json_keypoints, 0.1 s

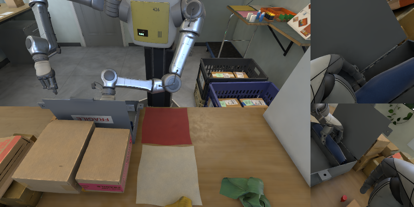R 562 -392 163, 11 9 -99, 78 62 14, 23, tips 14 23 134, 16 78 135, 7 47 80, -11 43 71. L 645 -77 70, 22 5 -97, -95 -22 -23, 42, tips 13 -19 134, 26 -77 136, 7 -77 136, -11 -76 131. Base. Camera 1047 297 682, -69 -21 -69, -28 96 -1
{"right": {"points": [549.3, -402.4, 281.6, 545.6, -405.4, 159.7, 579.3, -378.6, 165.8], "thumb": [14.1, 23.1, 133.9], "index": [16.5, 78.5, 135.2], "middle": [6.8, 47.0, 80.3], "ring": [-10.6, 43.1, 71.2]}, "left": {"points": [618.1, -83.4, 186.3, 615.7, -84.1, 62.4, 674.3, -70.2, 76.7], "thumb": [13.3, -18.7, 134.4], "index": [25.6, -77.0, 135.7], "middle": [7.2, -76.6, 135.8], "ring": [-11.2, -76.4, 131.4]}, "base": [0.0, 0.0, 0.000]}

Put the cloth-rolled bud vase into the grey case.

{"right": {"points": [549.2, -402.5, 281.7, 545.5, -405.5, 159.8, 579.2, -378.7, 165.9], "thumb": [14.3, 22.4, 133.9], "index": [16.4, 78.5, 135.2], "middle": [6.7, 46.7, 80.3], "ring": [-10.6, 43.1, 71.3]}, "left": {"points": [617.0, -83.8, 185.3, 621.4, -82.9, 63.1, 666.0, -72.4, 73.8], "thumb": [15.3, -37.7, 130.9], "index": [24.0, -66.1, 133.2], "middle": [6.1, -70.1, 133.8], "ring": [-11.1, -73.0, 130.8]}, "base": [-0.1, 0.0, 0.000]}
